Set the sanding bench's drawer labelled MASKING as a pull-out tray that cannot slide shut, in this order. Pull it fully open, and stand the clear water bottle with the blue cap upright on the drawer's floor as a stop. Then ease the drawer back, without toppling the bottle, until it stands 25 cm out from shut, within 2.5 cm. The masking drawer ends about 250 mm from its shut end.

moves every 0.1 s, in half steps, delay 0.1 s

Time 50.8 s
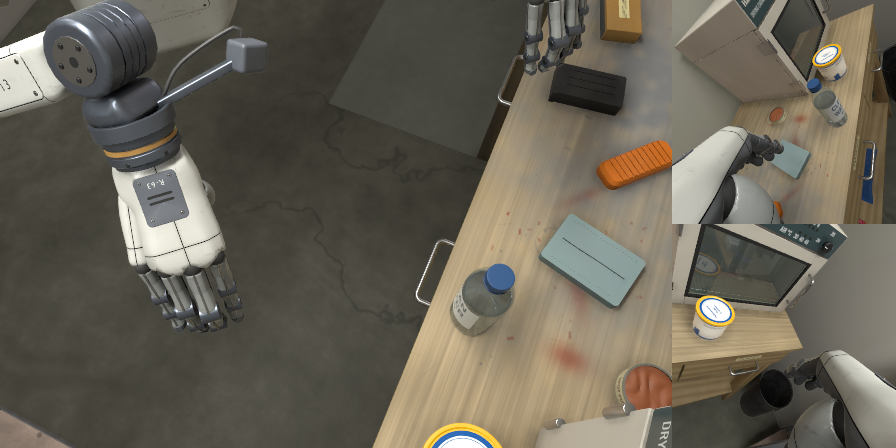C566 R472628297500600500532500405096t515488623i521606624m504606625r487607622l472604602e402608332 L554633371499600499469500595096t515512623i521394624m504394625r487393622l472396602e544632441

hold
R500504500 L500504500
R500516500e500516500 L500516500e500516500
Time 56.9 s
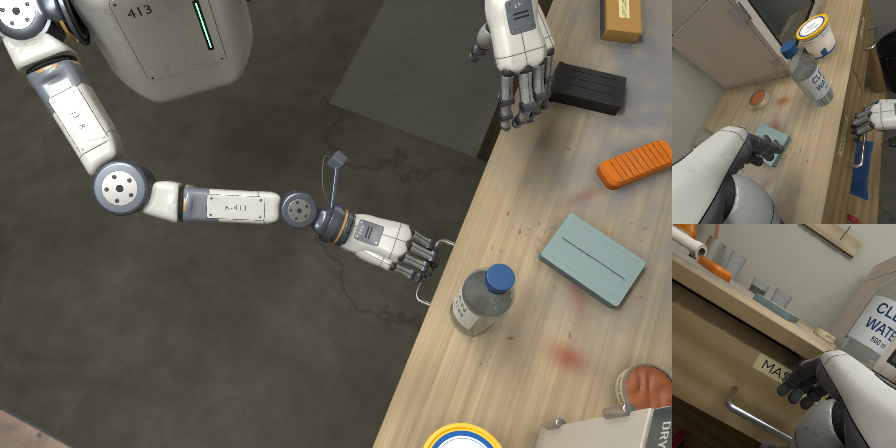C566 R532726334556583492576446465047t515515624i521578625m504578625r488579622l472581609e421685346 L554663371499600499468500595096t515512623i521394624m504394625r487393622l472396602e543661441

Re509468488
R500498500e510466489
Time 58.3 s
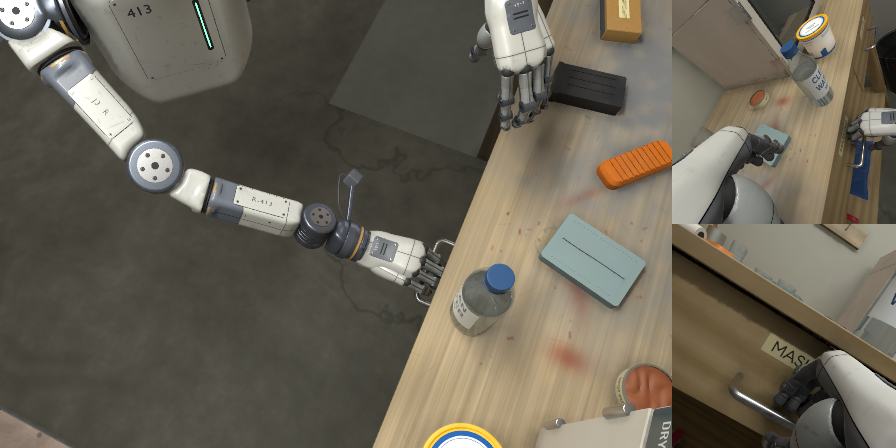C566 R538736331556583492576445465025t515525624i521565625m504565624r488565622l472566609e432685355 L554663371499600499469500595096t515512623i521394624m504394625r487393622l472396602e543661441

R502500499501500502500t500504500i500495500m500497501r500495500l500495500
Rt499504500i500495500m500496500r500494500l500495500
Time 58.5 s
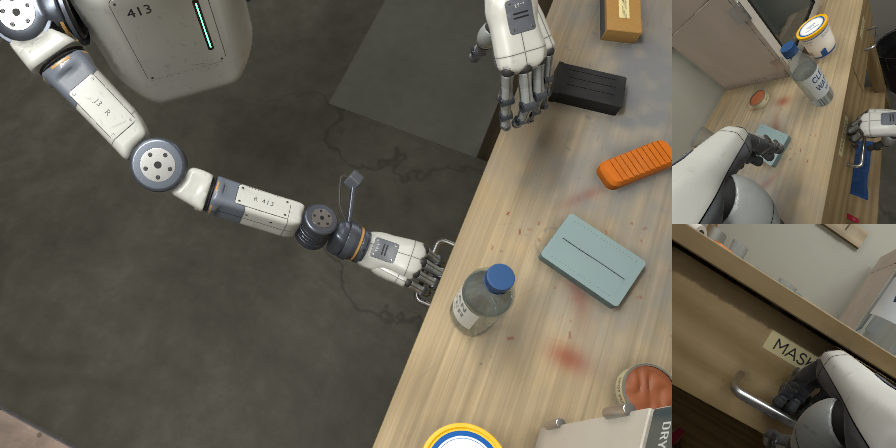C566 R539737331556583492576445465020t516527624i521562625m504563625r488562622l472563609e432686356 L554663371499600499469500595096t515512623i521394624m504394625r487393622l472396602e543661441

Rt499504500i500495500m500495500r500494500l500495500
Rt500505500i500495500m500495500r500494500l500495500
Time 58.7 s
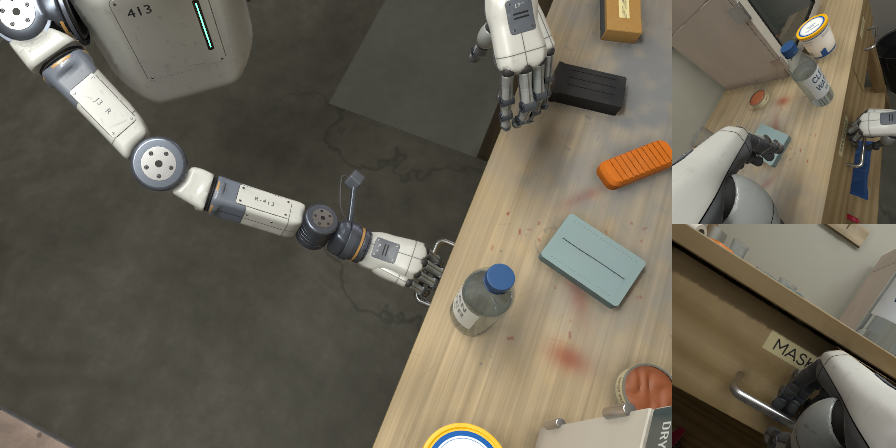C566 R539737330555583492576446465015t515530624i521559626m504561625r488559622l472559609e433685355 L554663371499600499469500595096t515512623i521394624m504394625r487393622l472396602e543661441

R500500500t500505500i500494500m500495500r500494500l500495500
Rt500505500i500495500m500495500l501500500
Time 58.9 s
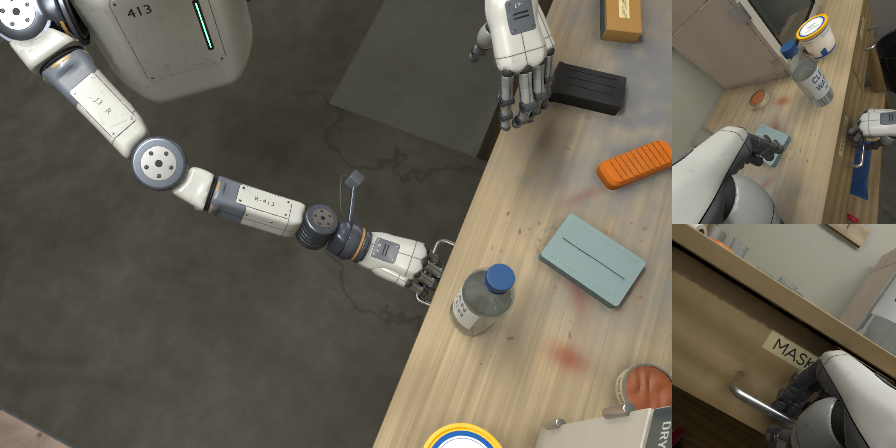C566 R539737330555583492576446465009t515532624i521556626m504558625r488555622l472557609e433685355 L554663371499600499469500595096t515512623i521394624m504394625r487393622l472396602e543661441

Rt500505500m500495500
Rt500505500i500498499m500496500 Lt500494501i500506501m500507500r500507500l500505503
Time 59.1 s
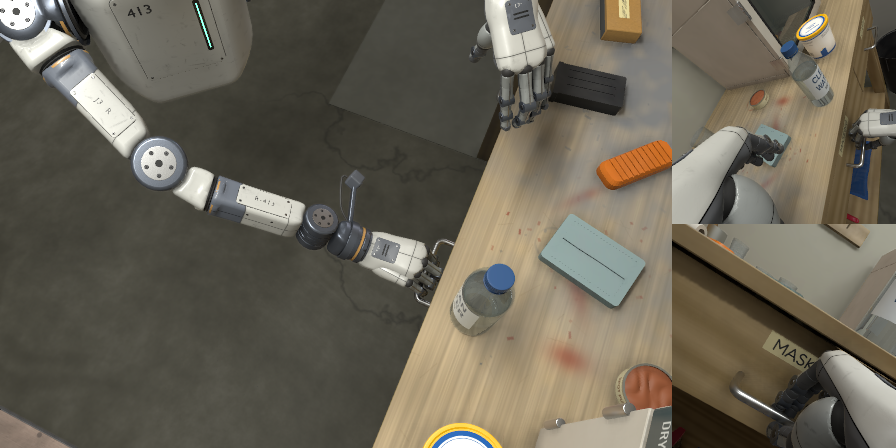C566 R539736330555583492576446465005t515535624i521553626m504556625r488552622l471556610e433685355 L554663371499600499469500595096t515512623i521394624m504394625r487393622l472396602e543661441

R495500503t500504499i500495498m500499499r500496499l500499500 L500498496t500489501i500512501m500512500r500512500l500509505
R489500504t501511496i499490497m500499499 L498496489t500487501i500514501m500512500r500512500l501509504
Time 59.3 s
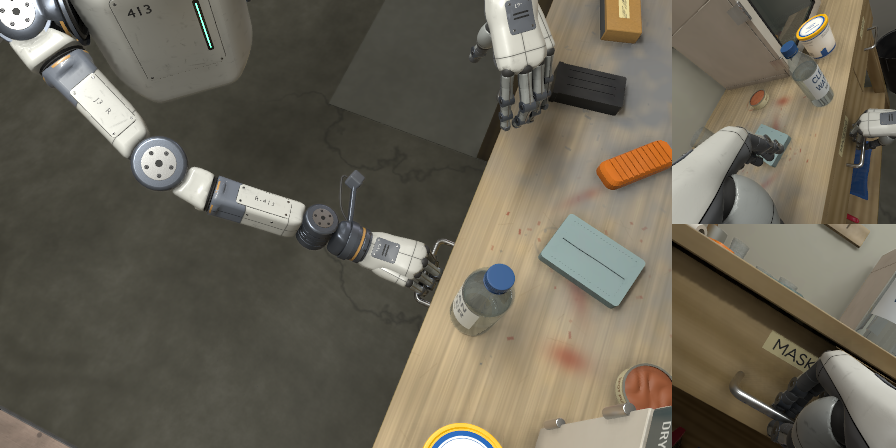C566 R539736330555583492577446465001t515536625i521553626m504553625r488551622l473557609e433685355 L554663371499600499469500595096t515512623i521395624m504394625r487393622l472396602e543661441

R474500511t502518492i498485494m500497497r501496498l500498499 L498492480t500487500i500511500m500512500r500512500l501510504
R454502520t502518493i498482493m500494497r502493497l501496499e442506457 L496488470t500498500i500501500m500501500r500506500l500505502
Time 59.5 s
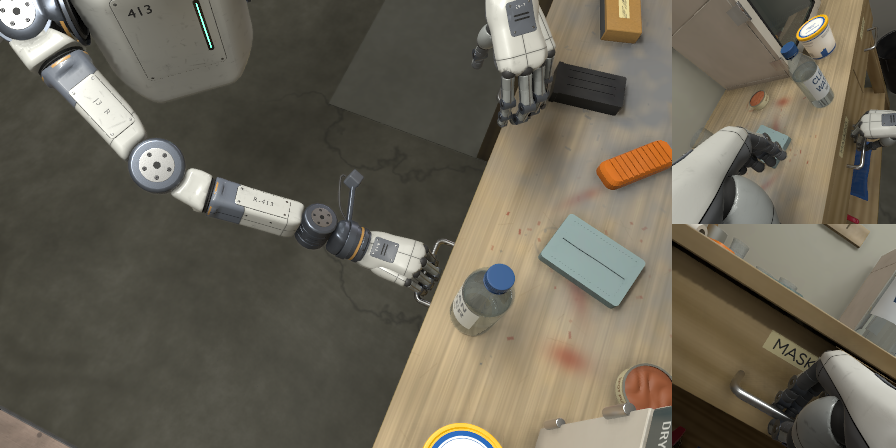C566 R538736331555583492577446465000t515539624i522555627m504553625r487552623l472558610e431685354 L554663370499600499469500595081t515502624i521406626m504405625r488404622l472404607e544660442

R430504532t502517493i499481493m500494497r502492497l501496499e419516452 L493484460t500489500i500505500m500504500r500507500l500506502
R414504539r501493497e405522456 L491480452t500496500m500505500
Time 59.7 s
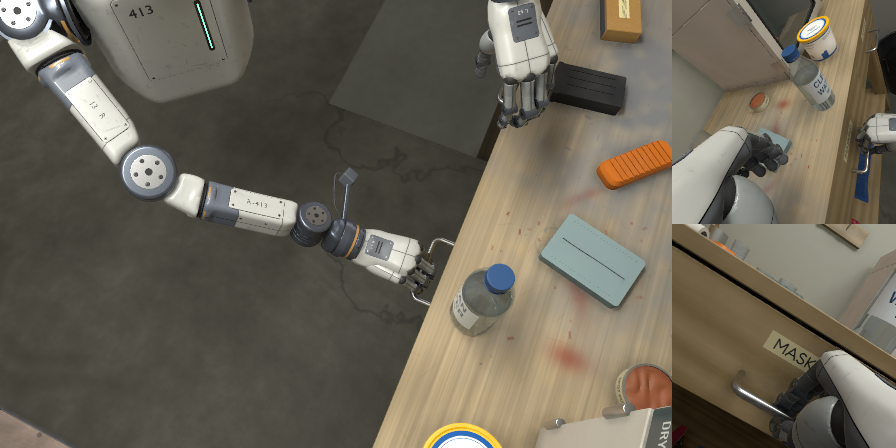C566 R535736332555583492576446465000t515540623i520556627m504553625r487553623l472559610e427685350 L554662367499600500469500595071t515496624i521411626m504410625r488410622l472409608e544654443

R409502542e402524467 L493478444499498498500i500504500m500505500
R405502544e404520475 L490476436t500497500m500501500
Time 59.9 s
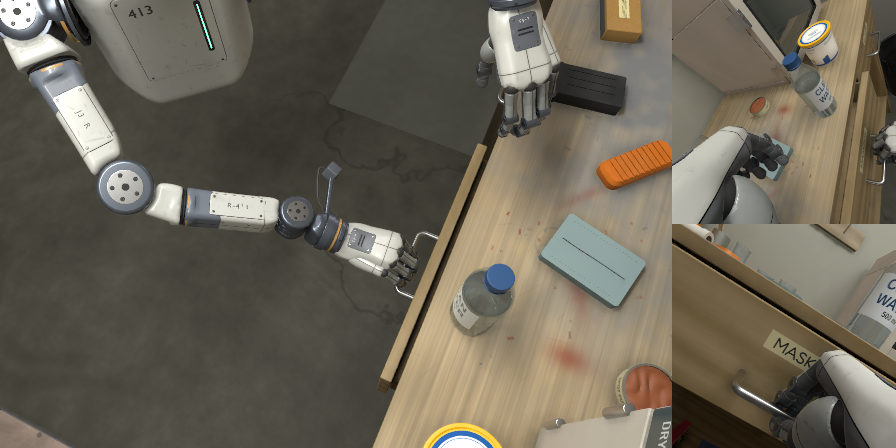C566 R527736336556583492576445466000t515541623i523557627m504554626r487553624l472559610e418687346 L554660362499600500469500595064t515491625i521413626m504411625r488413622l472412609e542642444

R405502544e410514481 L488476433t500485499i500507500m500503500
R405502544e412512489 L488476433t500499500i500500499m500501500
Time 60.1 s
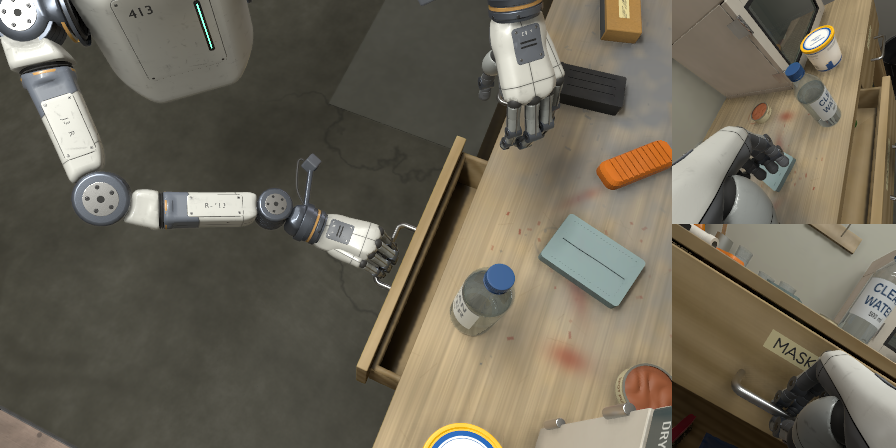C566 R518736340556583492576445466000t515541623i523556627m504554626r487553624l472559610e408690343 L553657355500600500468499595063t515491624i521414626m504413625r488414622l473412609e540630442

R405502544e414512495 L488476433t500505500i500499500m500501500
R403502545e415510501 L489476434i500497500
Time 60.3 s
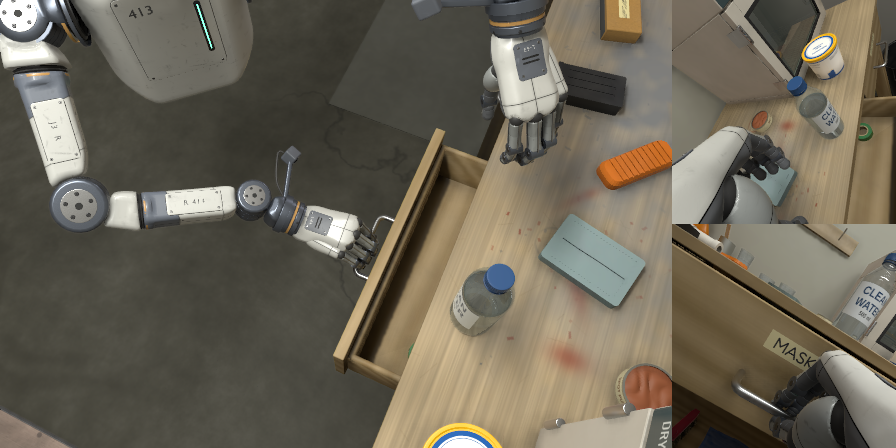C566 R512736343556583491576445466000t515541623i523556627m504554626r487553624l472559610e400691342 L553656350500600500468499595053t515484624i521418626m504414625r488414622l473412609e538622436

R403502545e415508506 L489478434
R403502545e414506511 L488482435
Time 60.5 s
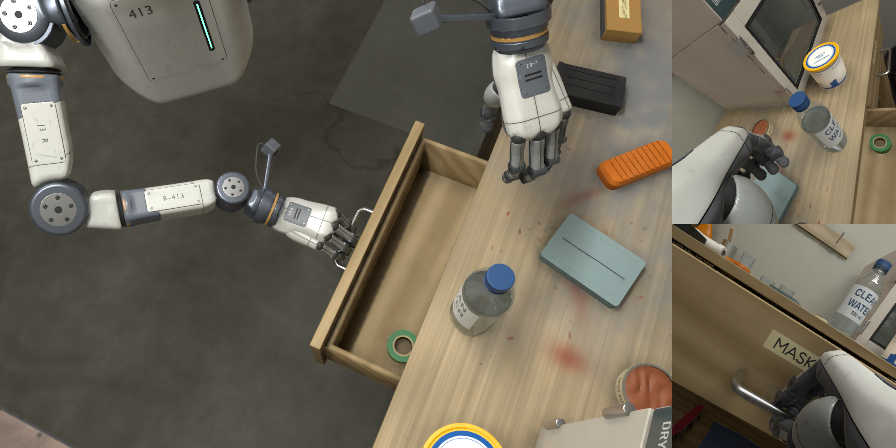C566 R500736348556583491576445466000t515541623i523556627m504554626r487553624l472559610e392692342 L552653341499600500468499595061t515490625i521415625m504415625r488414622l473412609e536617429

R403502545e414504516 L488486435
R405504544e415502522 L489488437
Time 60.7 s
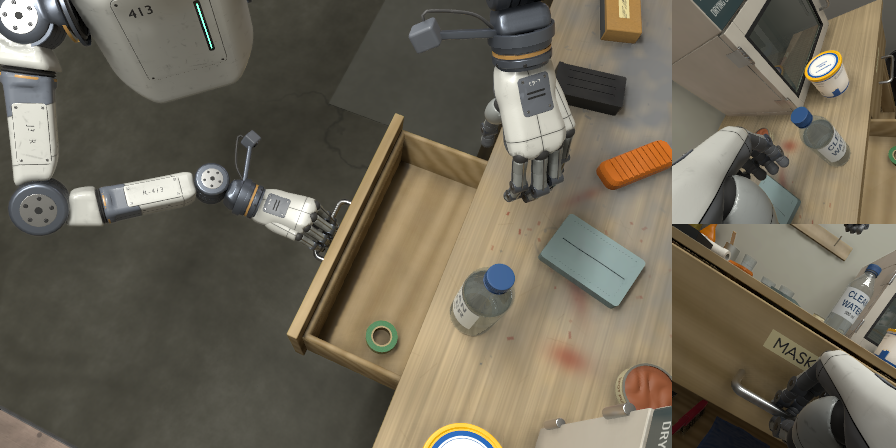C566 R492736352556583491576445466000t515541623i523556627m504554626r487553624l472559610e383692342 L551651333499600500468499595062t515491624i521415625m504415625r488414622l473412609e534614422

R405504544e414500527 L491492438
R405502544e414496532 L491496438
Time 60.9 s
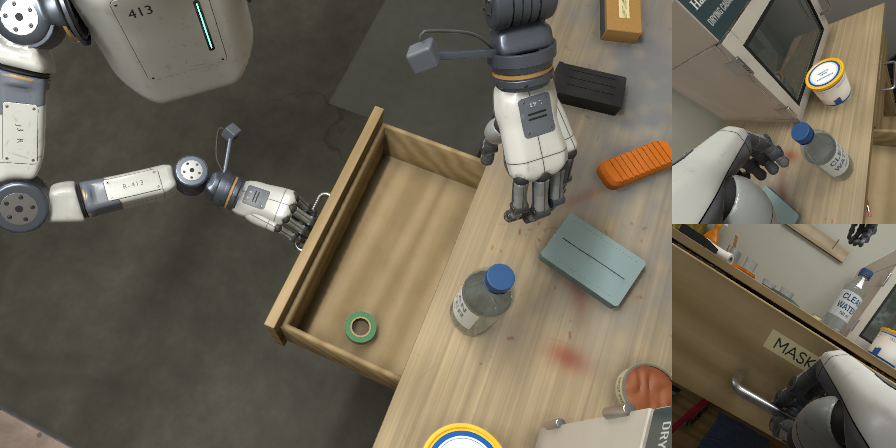C566 R483736356556583491576445466000t515541623i523557627m504554626r487553624l472559610e375693344 L550650326499600500467500595062t515492624i521415625m504415625r488414622l473412609e531612415

R413502542e421492532 L490500439
R423502536e432490530 L489500442499498498500e482514438
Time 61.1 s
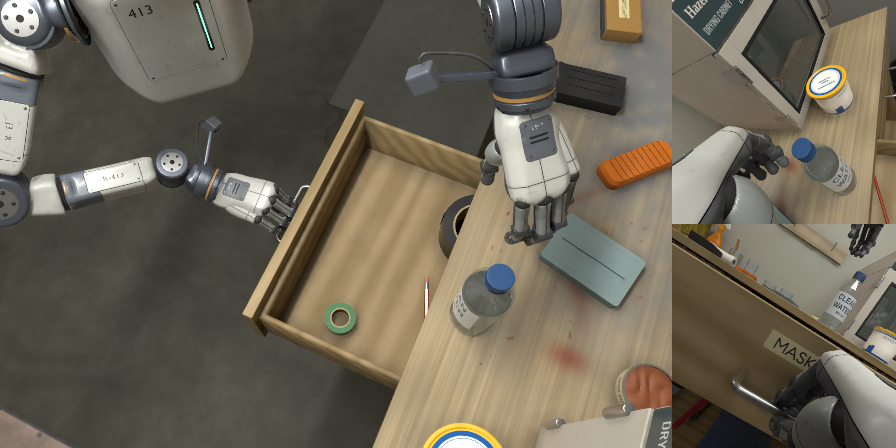C566 R474736360556583491576445466000t515541623i523557627m504554626r487553624l472559610e367692347 L550649319500600500467500595062t515492624i521415625m504415625r488414622l473412609e529612407

R437502530e444490528 L491500445
R450502525e456490524 L492500451
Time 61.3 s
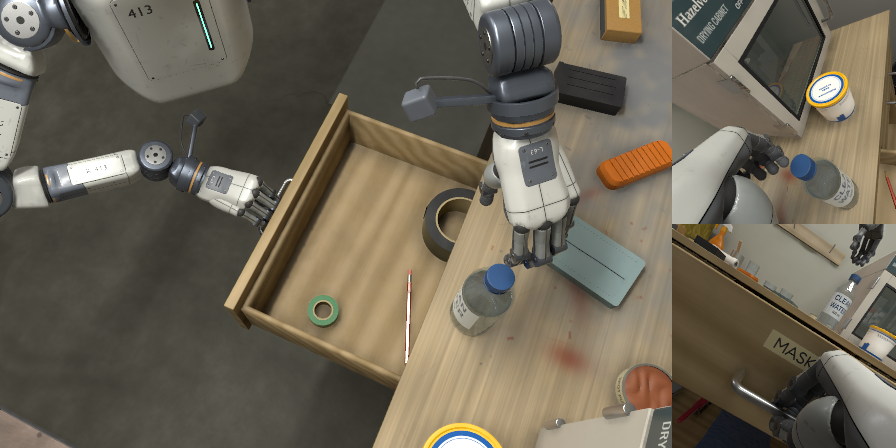C566 R467736363556583491576445466000t515541623i523557627m504553626r487553624l472559610e361691350 L549650313500600500467500594062t515492624i521415625m504415625r488414622l473412609e527613400

R461502521e467492519 L491500461
R468502516e474492515 L492500470
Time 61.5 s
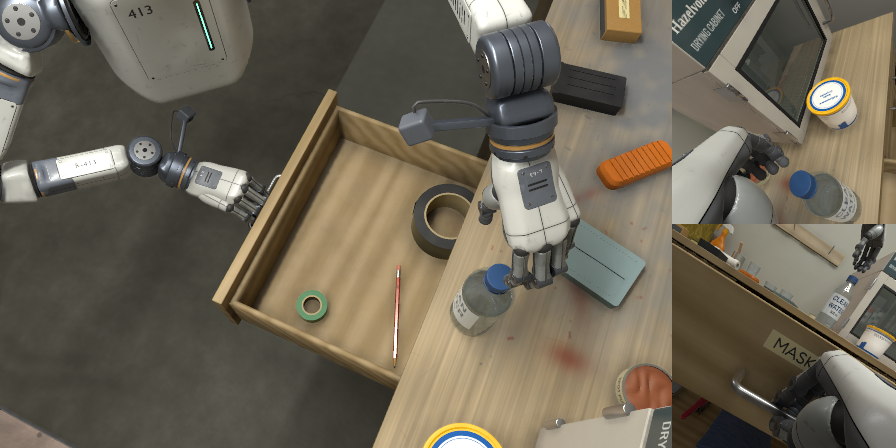C566 R463736365556583491576445466000t515541623i523556627m504553626r487553623l472559610e357691352 L548650307500600500466500594062t515492624i521415625m504415625r488414622l473412609e524615394

R475502512e481494511 L494500478e510552466
R479502512 L497500488498500501500e510550473
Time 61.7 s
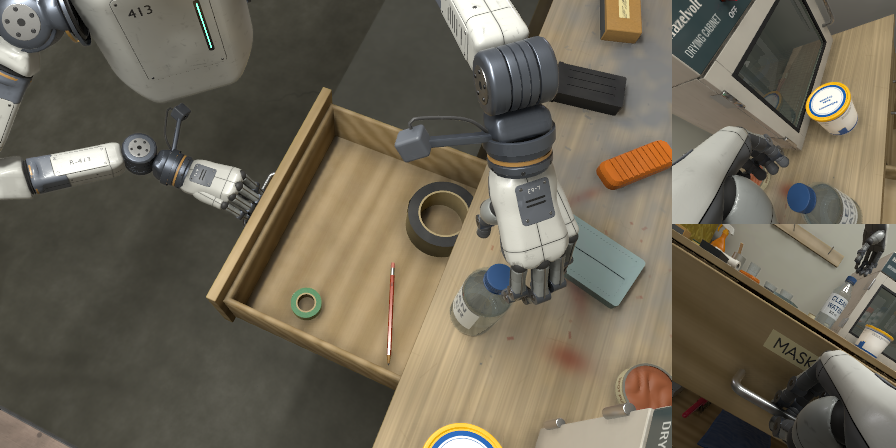C566 R461736365556583491576445466000t515541623i523556627m504553626r487553623l472559610e355690353 L548650304500600500466500594062t515492624i521415625m504415625r488414622l473412609e524619389

L500500496e507530484
Le503510494
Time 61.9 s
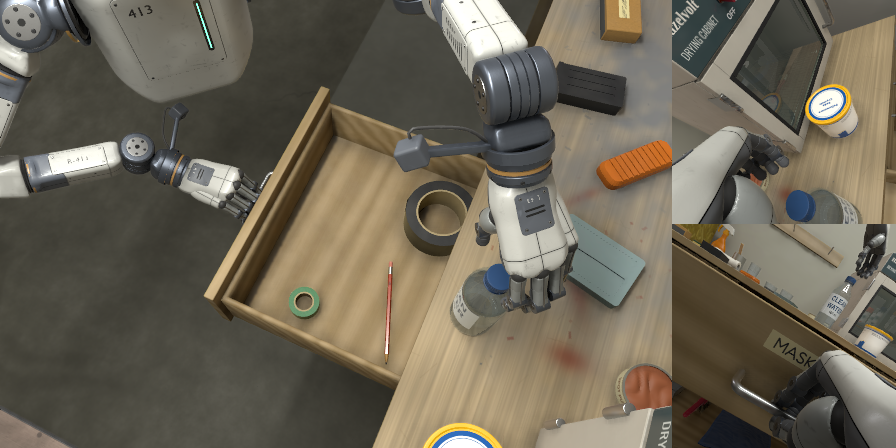C566 R460736366556583491576445466000t515541623i523557627m504553626r487553624l472559610e354690353 L548650302500600500466500594062t515492624i521415625m504415625r488414622l473412609e525625386

L497496502500500500500
hold
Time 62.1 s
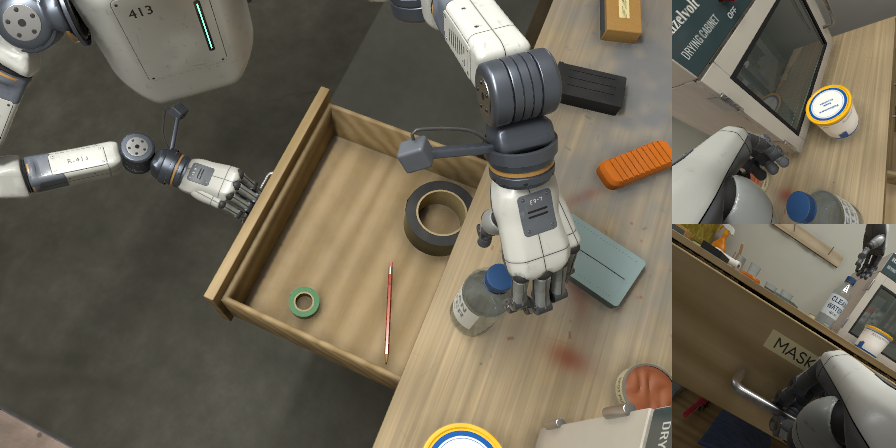C566 R460736366556583491576445466000t515541623i523557627m504554626r487554624l472559610e354690353 L548651302500600500466500594062t515492624i521415625m504415625r488414622l473412609e526626386

L496496500
Lt500496500i500503500m500504500r500504500l500503500
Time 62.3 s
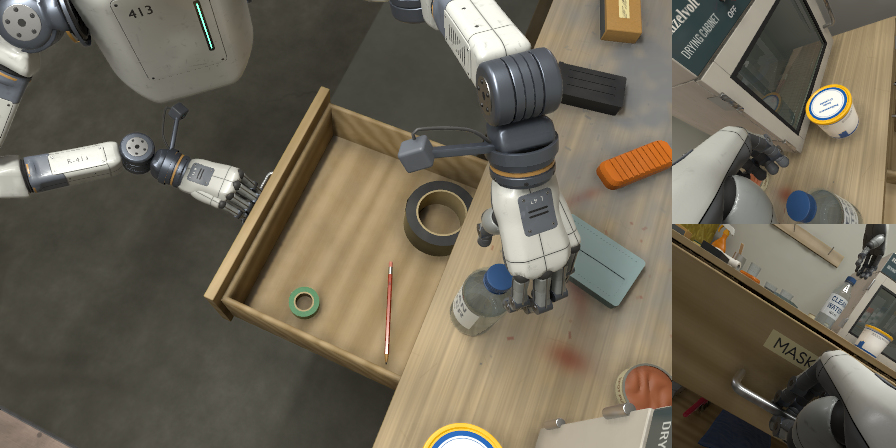C566 R460736366556583491576445466000t515541623i523557627m504554626r487554624l472559610e354690353 L548651302499600500466500594062t515492624i521415625m504415625r488414622l473412609e525626385

L498500501t500495500i500505500m500505500r500505500l500505500
L499508503t500495500m500505500r500505500
L502522503t500496500i500505500m500505500r500505500l500504500e513504514
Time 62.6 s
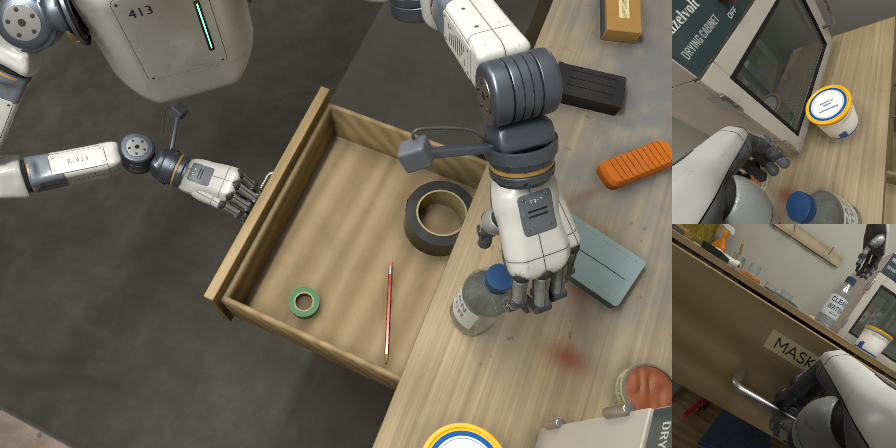C566 R460736366556583491576445466000t515541623i523557627m504554626r487554624l472559610e354690353 L548651302500600500466500594057t515489624i521417625m504418625r488417622l473416609e525626385

L505534504t500496500i500505500m500505500r500505500l500504500e516504519
L505536504t500496500i500505500m500505500r500505500l500504500e515504517
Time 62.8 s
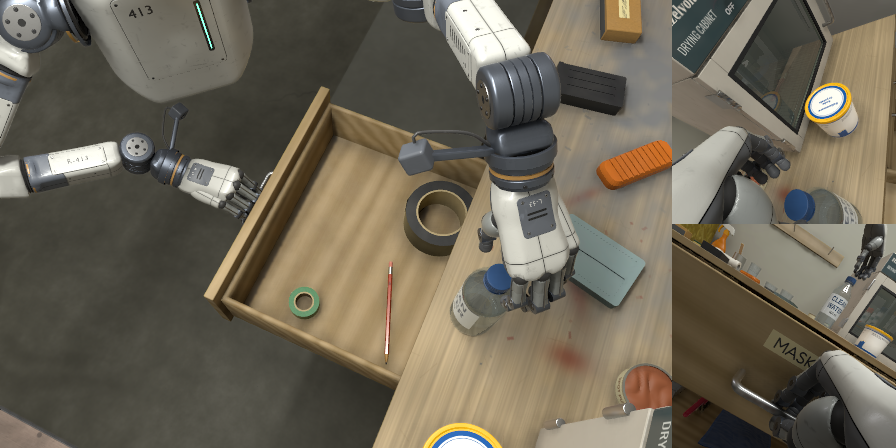C566 R460736366556583491576445466000t515541623i523557627m504554626r487554624l472559610e354690353 L549653302500600500466500594051t515486624i521420625m504420625r488420622l473418609e527627387

L502536503t500496500i500505500m500505500r500505500l500504500
L498528501t500496500i500505500m500505500r500505500l500504500
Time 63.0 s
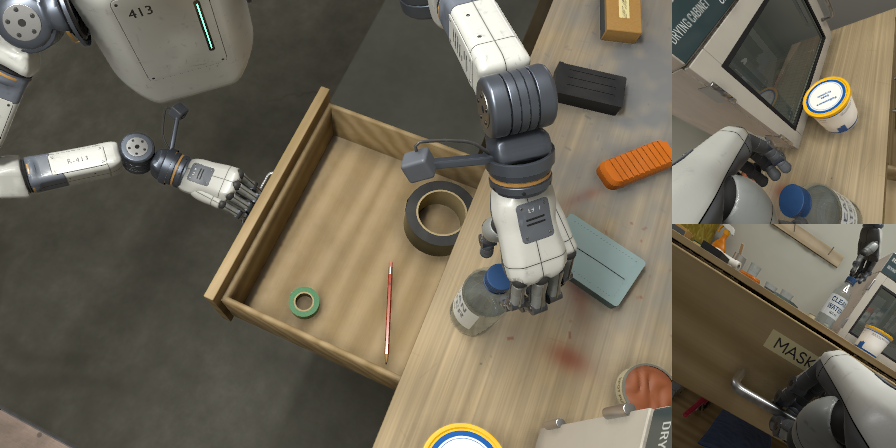C566 R460736366556583491576445466000t515541623i523557627m504554626r487554624l472559610e354690353 L549657303500600500466500594046t515484624i521423626m504424625r488423622l473421609e528627389

L498520501t500496500i500505500m500505500r500505500l500504500
L498508501t500496500i500505500m500505500r500505500l500504500
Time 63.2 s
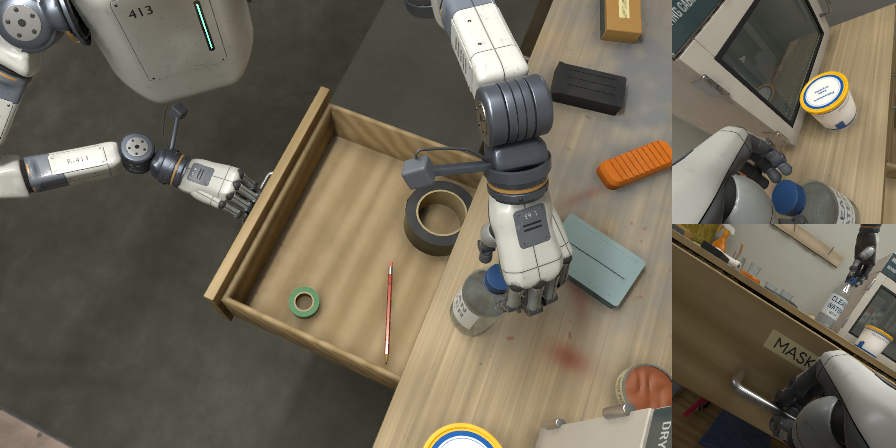C566 R460736366556583491576445466000t515541623i523557627m504554626r487554624l472559610e354690353 L550661303499600500466500594040t515482625i521427626m504427625r488427622l472423609e530628390

Lt500496500i500505500m500505500r500505500l500504500
L497498502t500495500i500506500m500505500r500505500l500505500
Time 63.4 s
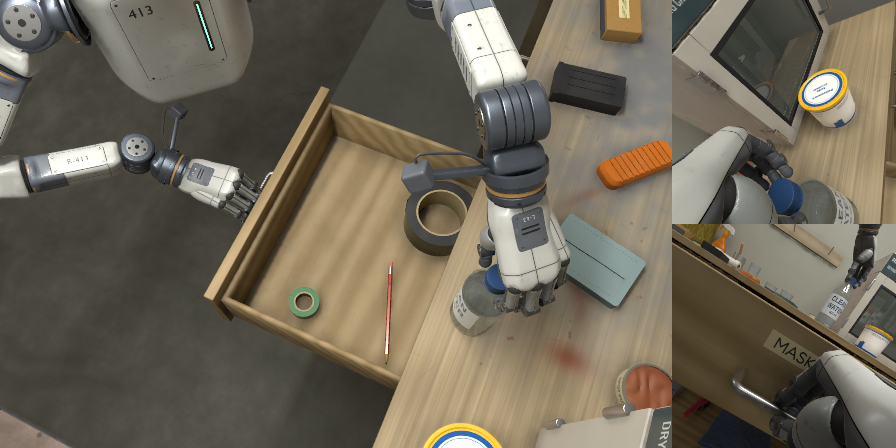C566 R460736366556583491576445466000t515541623i523557627m504554626r487554624l472559610e354690353 L550662303499600500466500594035t515479625i521430626m504430625r488430622l472426609e530629390

Lt500495500i500506500m500501500r500505500l500505500
Lt499500500i500506500r500505500l500505500
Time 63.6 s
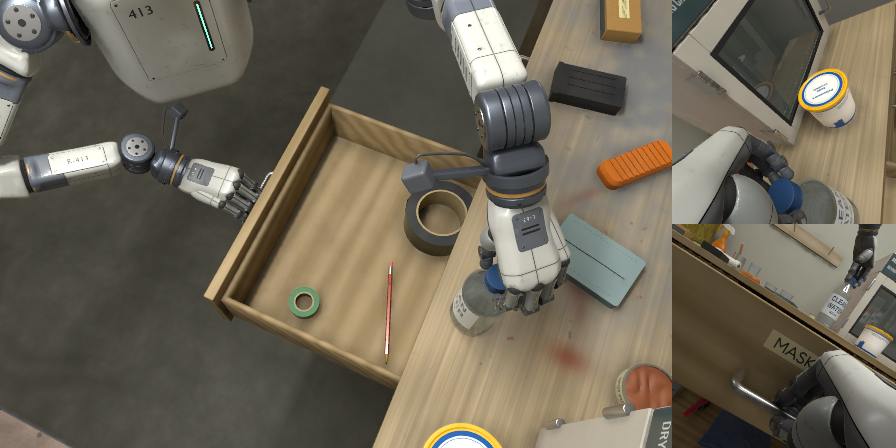C566 R460736366556583491576445466000t515541623i523557627m504554626r487554624l472559610e354690353 L550663303499600500466500594030t515477625i521433626m504432626r488433622l472429609e530629390

Lt500496499i500502499m500502499r500505500l500507500
Lt501485496i500507497m500506498
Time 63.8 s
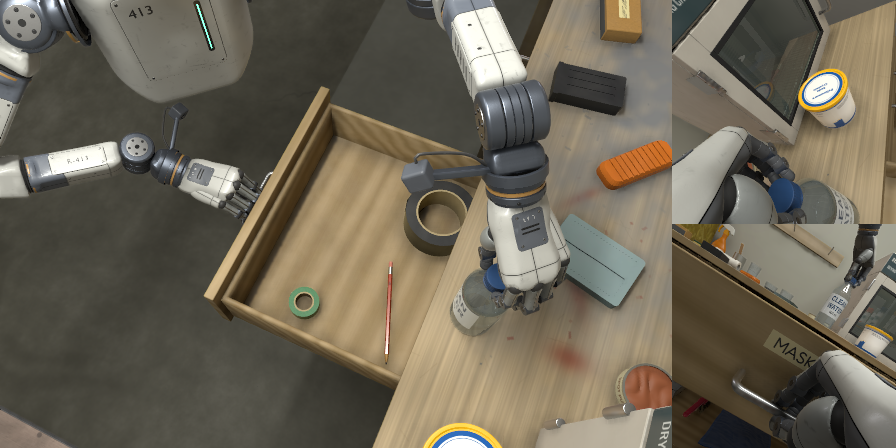C566 R460736366556583491576445466000t515541623i523557627m504554626r487554624l472559610e354690353 L550662303499600500466500594029t515477625i521435626m504432626r488436622l472432609e530629390

Lt502479495i500508497m500506498
Li499509497m500506498
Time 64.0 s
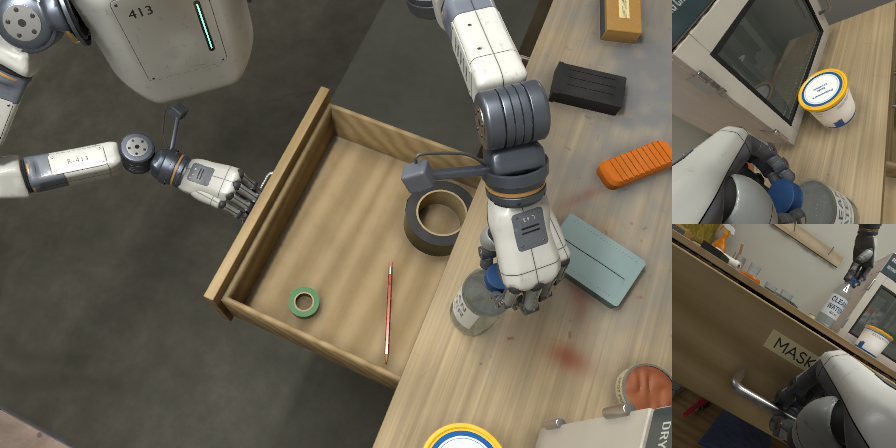C566 R460736366556583491576445466000t515541623i523557627m504554626r487554624l472559610e354690353 L550663303499600500466500594027t515476624i521435625m504433625r488439622l472436609e530629390

Lt501481495i499510497m500507498
hold
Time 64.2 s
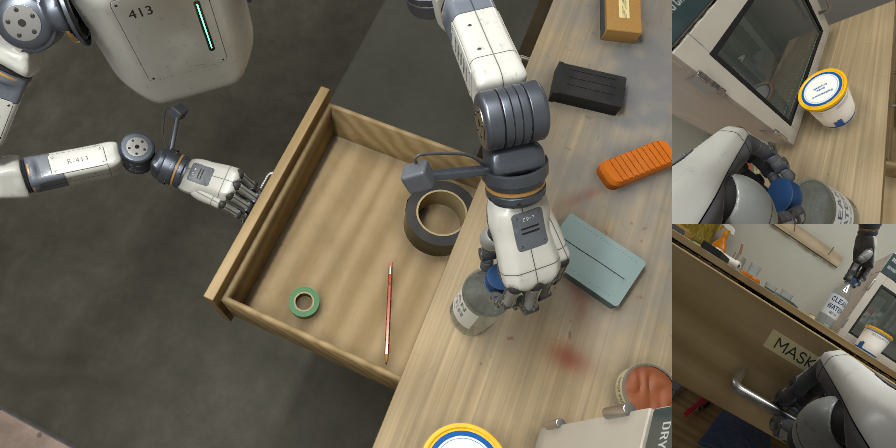C566 R460736366556583491576445466000t515541623i523557627m504554626r487554624l472559610e354690353 L550663303499600500466500594025t516474624i521435625m504432625r488439622l472437609e530629390

hold
hold
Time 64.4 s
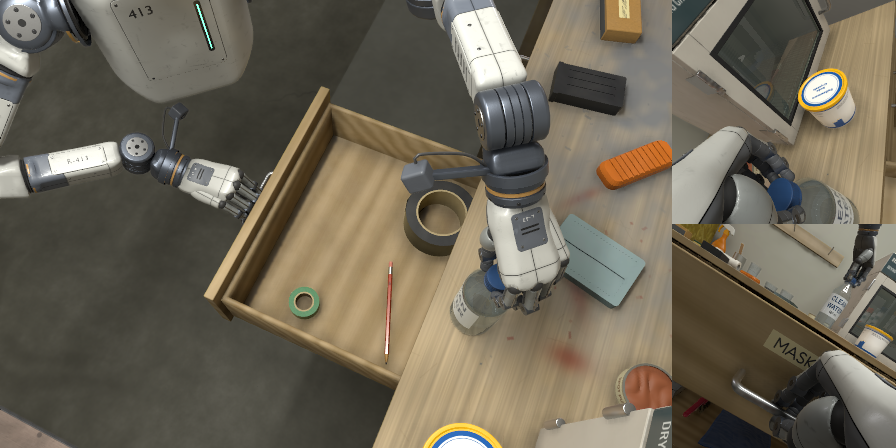C566 R460736366556583491576445466000t515541623i523557627m504554626r487554624l472559610e354690353 L550663303499600500466500594025t516474624i521435625m504432625r488439622l472437609e530629390

hold
L496494500
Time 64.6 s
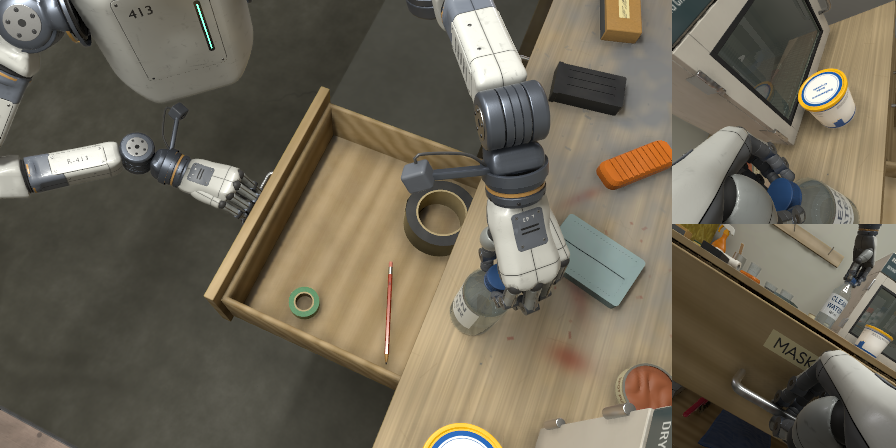C566 R460736366556583491576445466000t515541623i523557627m504554626r487554624l472559610e354690353 L550663303500600500466500594025t516474624i521435625m504432626r488439622l472437609e530629390

L494494501
hold
